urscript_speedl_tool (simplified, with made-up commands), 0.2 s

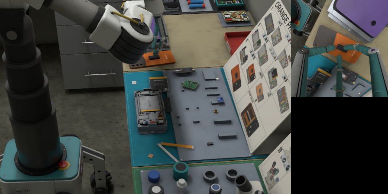R 17 917 1423, 0 100 0, 99 0 16, 26, tips 0 -19 200, 17 10 199, -17 10 200. Base. Camera 958, 0 62 78, 100 0 0

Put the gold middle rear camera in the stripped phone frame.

speedl(in_tool([-0.002, -0.001, -0.022, 0.00, 0.00, 0.00]), a=5)
rq_move(216)
set_thumb([0.000, 0.000, 0.000])
set_index([0.000, 0.000, 0.000])
set_middle([0.000, 0.000, 0.000])
set_base([0.000, 0.000, 0.00])
